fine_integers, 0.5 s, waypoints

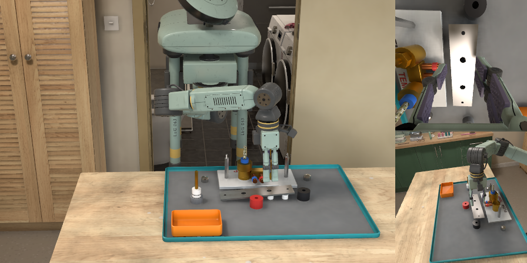R 723 158 86, 2 5 -100, 100 2 2, 50. Base. Camera 2307 -104 879, -92 2 -38, 3 100 0
72344,15759,8554,-21855,-22235,-838,4959,0,0,0

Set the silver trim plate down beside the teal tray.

72699,16895,6432,-21695,-22264,-1196,6757,0,-5,0
